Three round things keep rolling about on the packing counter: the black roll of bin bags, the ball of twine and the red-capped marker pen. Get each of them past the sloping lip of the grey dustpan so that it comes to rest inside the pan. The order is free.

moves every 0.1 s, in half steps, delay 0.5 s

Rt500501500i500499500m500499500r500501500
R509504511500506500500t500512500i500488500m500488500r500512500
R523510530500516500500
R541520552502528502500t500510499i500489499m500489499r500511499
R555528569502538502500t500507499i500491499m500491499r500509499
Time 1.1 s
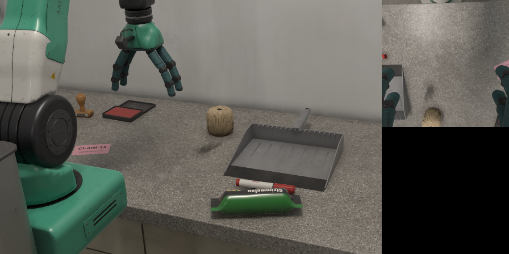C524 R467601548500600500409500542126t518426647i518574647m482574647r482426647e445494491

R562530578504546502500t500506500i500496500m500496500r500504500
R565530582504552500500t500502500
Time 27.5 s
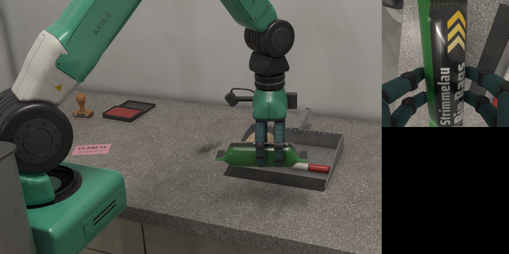C524 R535627511500600500524500597045t519469646i518530646m482530646r482469646e489513485

R552504597502530498500
R547510586502524500500
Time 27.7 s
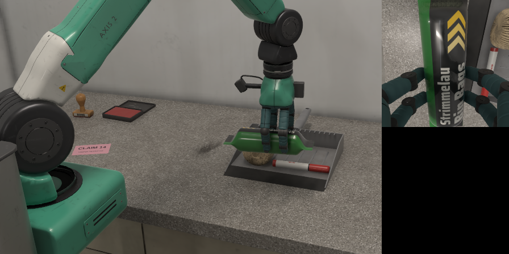C524 R539626519500600500533500594045t519469646i518530646m482530646r482469646e490515488

R537520567502516500500
R525522546502510498500
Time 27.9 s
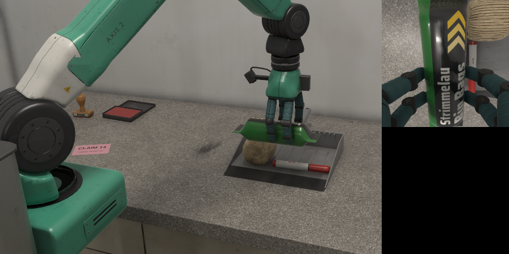C524 R546626533499600499548501588045t519469646i518530646m482530646r482469646e494526497

R512512523
hold
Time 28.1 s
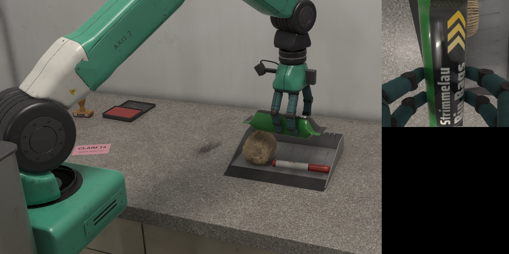C524 R551627543500600499558501581045t519469646i518530646m482530646r482469646e497536503

R502498500
hold
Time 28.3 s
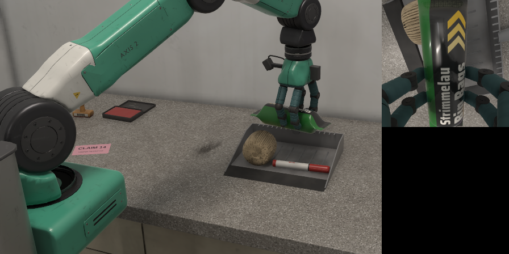C524 R554628549499600499563501578045t519469646i518530646m482530646r482469646e499541505

hold
R498522500
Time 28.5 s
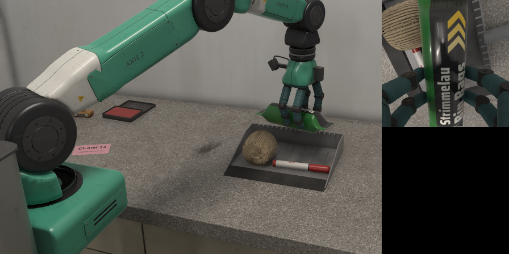C524 R557631555500600499566501575045t519469646i518530646m482530646r482469646e501551509

R498544498
R498564498500500502500
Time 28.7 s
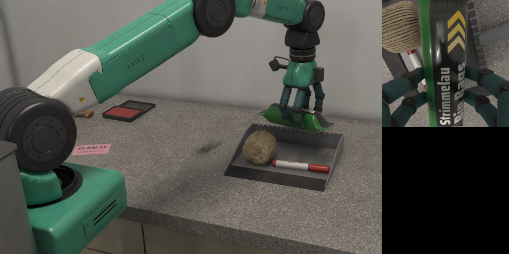C524 R558631555500600500566500575045t519469646i518530646m482530646r482469646e501551509

R500562500
R500556500
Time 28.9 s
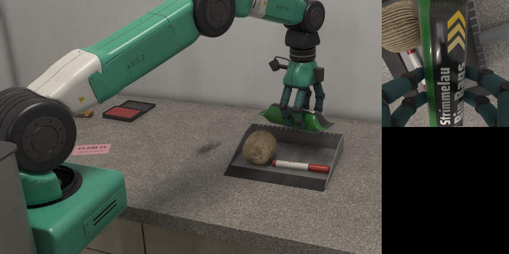C524 R558631555500600500566500575045t519469646i518530646m482530646r482469646e501551509

R500546500
R500536500
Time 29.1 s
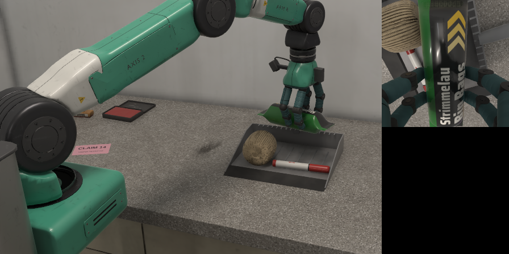C524 R558633555500600500566500575045t519469646i518530646m482530646r482469646e501552509

R500526500
R500512500
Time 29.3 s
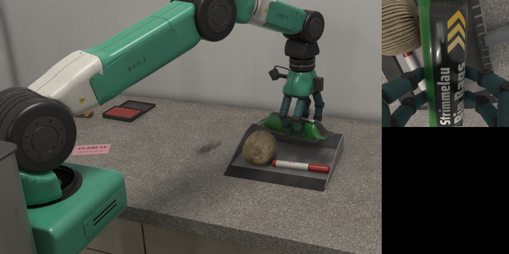C524 R558640555500600500566500575045t519469646i518530646m482530646r482469646e502556509

hold
hold
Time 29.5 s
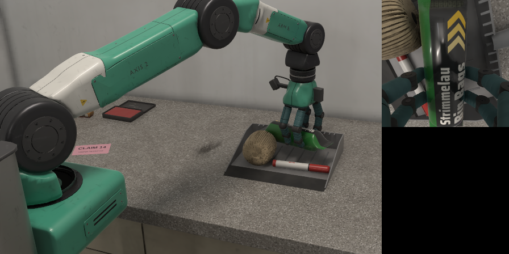C524 R558645555500600500566500575045t519469646i518530646m482530646r482469646e503559510

R500498500
hold
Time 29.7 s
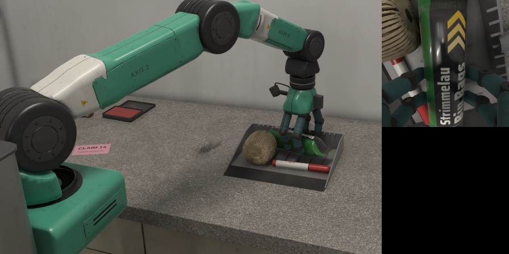C524 R558648555500600500566500575045t519469646i518530646m482530646r482469646e503560510

R500500500t500506499i500493499m500492499r500508499
R500502500t500500499i500499500m500499500r500501500
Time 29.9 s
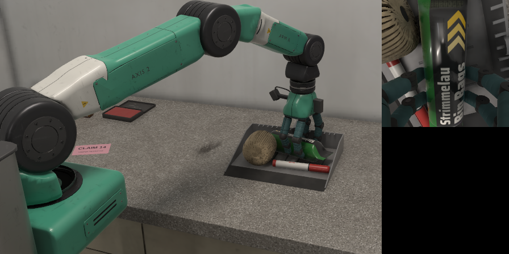C524 R558650555500600500566500575045t519469646i518530646m482530646r482469646e503561510

Rt500498500i500502500m500502500r500498500
Rt500496500i500504500m500504500r500496500
R498488498t500494500i500506500m500506500r500494500
R498466498t500495500i500506500m500506500
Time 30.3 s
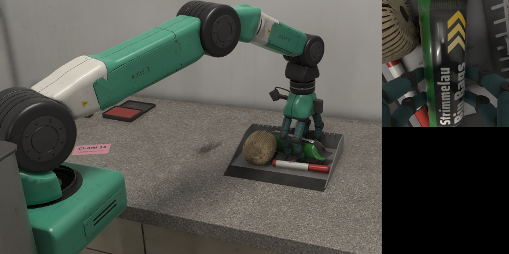C524 R558650555500600500566500575045t519469646i518530646m482530646r482469646e503561510

R500438500i500504500m500504500
R500414500
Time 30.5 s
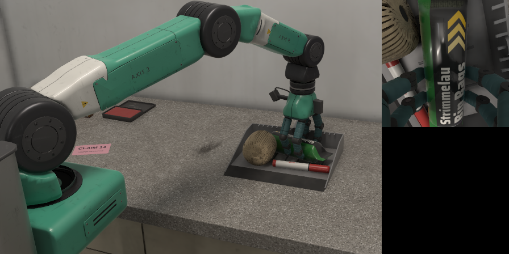C524 R558651555500600500566500575048t519468646i518532646m482532646r482468646e503561510

R498402498
R493396493
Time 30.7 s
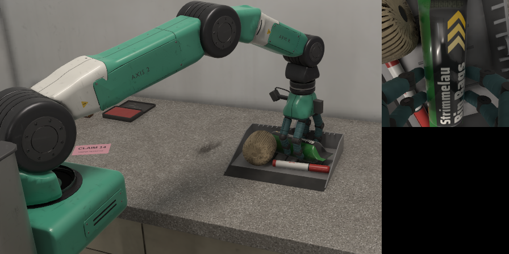C524 R558650555500600500566500575053t519465646i518534646m482534646r482465646e503561510

R482400484
R467408473
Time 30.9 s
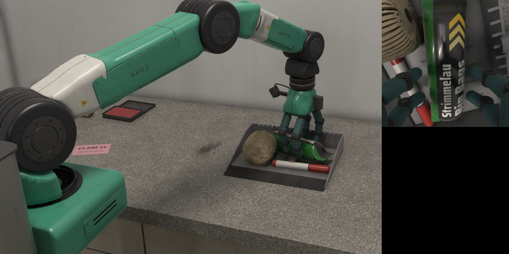C524 R557645555500600500566500575059t519462646i518537646m482537646r482463646e502557510

R456428466
R456448466
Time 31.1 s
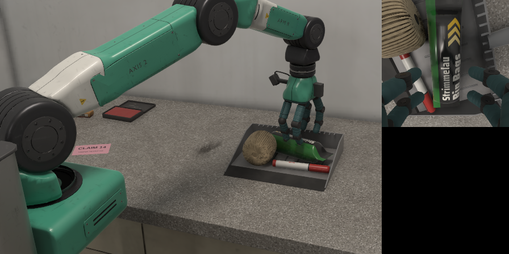C524 R557635555500600500566500575060t519462646i518538646m482538646r482462646e501552509

R469470475
R485488487
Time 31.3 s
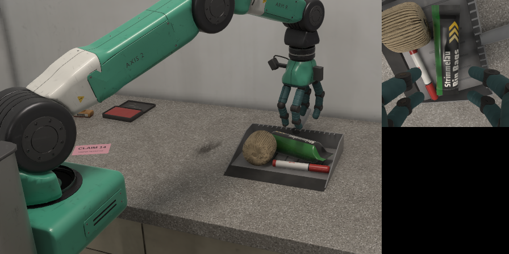C524 R556625554500600500566500575060t519462646i518538646m482538646r482462646e499545507

hold
hold
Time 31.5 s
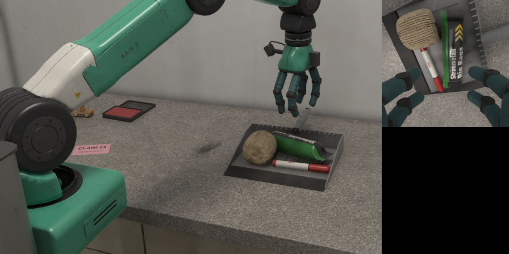C524 R552617551500600500566500575060t519462646i518538646m482538646r482462646e496535504

hold
hold
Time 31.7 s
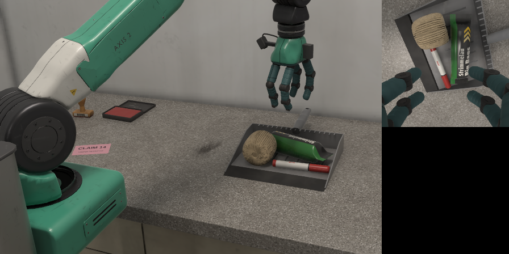C524 R548613548500600500566500575060t519462646i518538646m482538646r482462646e493528502

hold
hold
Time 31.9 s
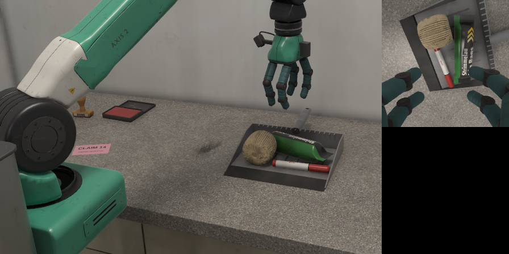C524 R548613547500600500566500575060t519462646i518538646m482538646r482462646e492528501

hold
hold
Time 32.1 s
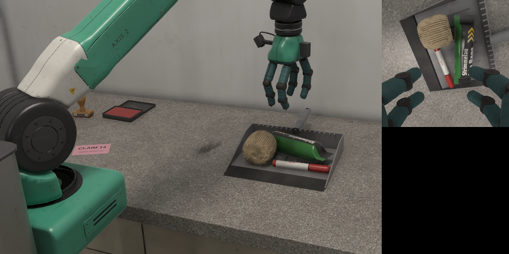C524 R548613547500600500566500575060t519462646i518538646m482538646r482462646e492528501

hold
hold
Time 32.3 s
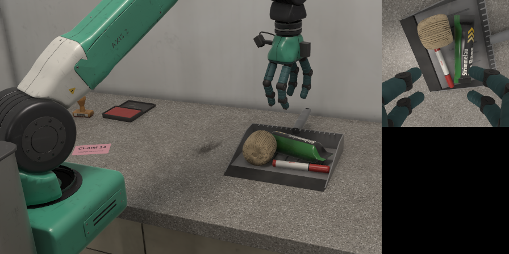C524 R548613547500600500566500575060t519462646i518538646m482538646r482462646e492528501

hold
hold
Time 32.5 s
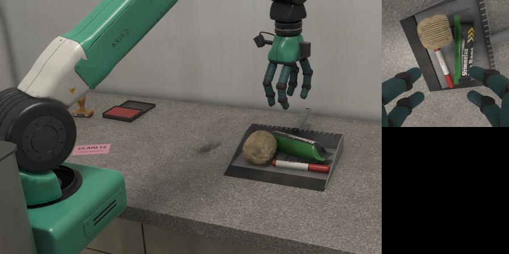C524 R548613547500600500566500575060t519462646i518538646m482538646r482462646e492528501

hold
hold
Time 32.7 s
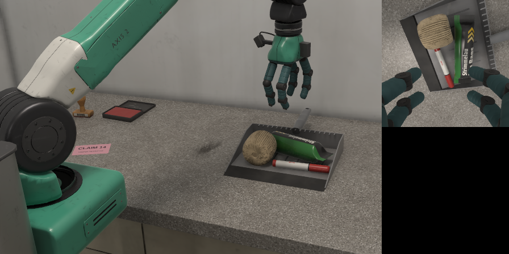C524 R548613547500600500566500575060t519462646i518538646m482538646r482462646e492528501

done
